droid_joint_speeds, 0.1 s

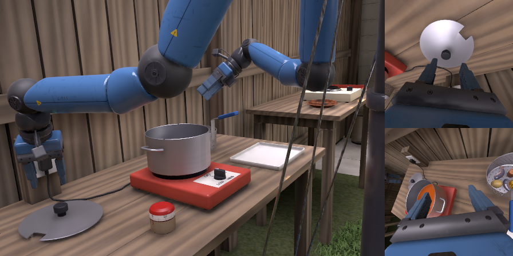R joints 37 -7 116 46 -88 143, 467 -309 268, 65 41 -64, 26 -91 -32, 91. L joints 11 24 65 15 -81 -60, 615 262 134, 20 -22 -95, 74 68 -1, 55. Torso joints 800. Base. Camera -75 762 423, 48 -85 -23, -88 -48 -6

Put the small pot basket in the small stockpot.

[-0.15, 0.42, -0.20, -0.64, -0.48, 0.41, 0.11, -0.07, -0.13, 0.12, -0.08, 0.18, 0.72, 0.38, 0.000, 0.000, 0.000, 0.00]
